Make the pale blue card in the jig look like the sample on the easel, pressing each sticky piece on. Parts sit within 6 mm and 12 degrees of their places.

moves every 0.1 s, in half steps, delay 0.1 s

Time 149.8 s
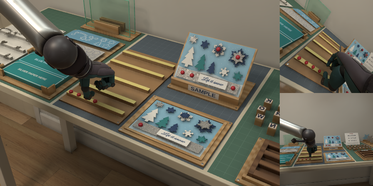C536 R468654458503600505555494583009t518530607i518564608m507544574r490540566l479539559e394570483

R491546505
R489556505
R494548503
hold
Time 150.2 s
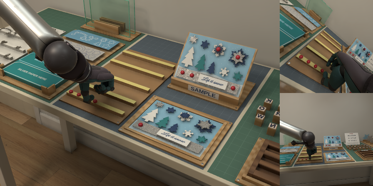C536 R467660459503600505555494583009t518530607i518564608m507544574r490540566l479539559e394574483

R498516498
hold
Rt500505500i501495500
hold
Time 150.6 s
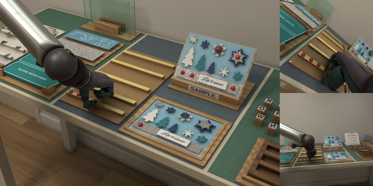C536 R466663459503600505555494583009t518530607i518564608m507544574r490540566l479539559e394575483

Ri501495500
Rt500498500i500495500
R500498500t500497500i500495500
Rt500499499i500499499
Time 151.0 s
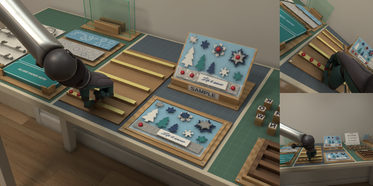C536 R466663459503600505555494583003t518533607i518558609m507544574r490540566l479539559e394575483

Rt500503498i500497497m500500498r500500499l500500499
Ri501497497m500500497r500500497l500500497
Rt501504499i501496499m500500497
Ri501496498m500500497r500500497l501501497
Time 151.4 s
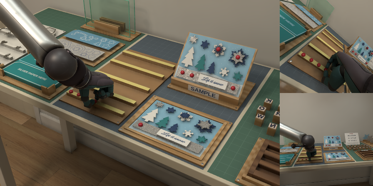C536 R466663459503600505555494583002t518534606i519557607m507544572r490540564l479539557e394575483

Rt501505498i501494498m500500497r500500497
R500496498t500506497i501493497m500500497r500500497l501501498
R500490498m500500497r500500497l500500498
R500478498
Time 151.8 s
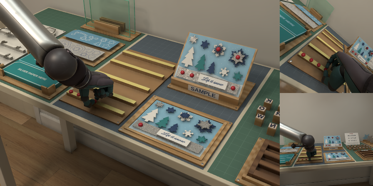C536 R466663459503600505555494583001t518534606i519557608m507544568r490540561l479540555e394575483

R502466496m500500497r500501497l500500498e494488501
R520454482
R544450466m500500497l500501498
R575452442m500501498r499501499
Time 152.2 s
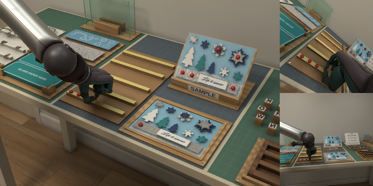C536 R467659458503600505555494583001t518534607i519556608m507544565r490541557l479540552e394573483

R601462424
R618476410e634516450
R627492403r500501499l500501500e642530435
R627508399e639538424
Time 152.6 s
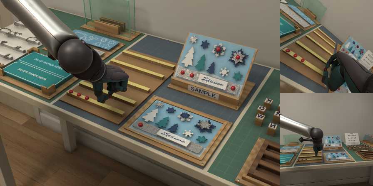C536 R482652447503600505555494583002t518534606i519556608m507545563r490542556l478541551e413574477

R625522401e629540417
R608536415
R588542431
R555532456
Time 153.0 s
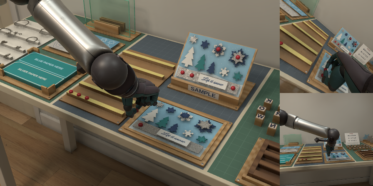C536 R501656433503600505555494583002t517534606i519556608m507545563r490543556l478542551e431580465

R529520475
hold
hold
hold
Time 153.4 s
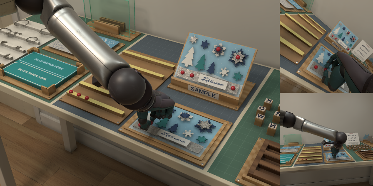C536 R506659429503600505555494583002t517534606i519556608m507545563r490543556l478542551e435581461

hold
hold
R496498498
hold
hold
R496496500
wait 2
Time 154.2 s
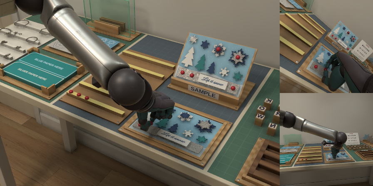C536 R506659429503600505555494583002t517534606i519556608m507545563r490543556l478542551e435581461

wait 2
R498514498
R498528498
R498534498
R500528498
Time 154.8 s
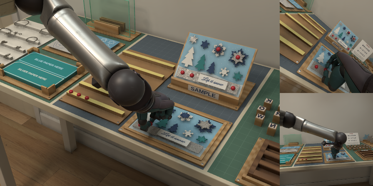C536 R506661429503600505555494583002t517534606i519556608m507545563r490543556l478542551e435582461

hold
R498508498t501505498i501495497
Rt500502499i500498499
Rt500499500i500501500
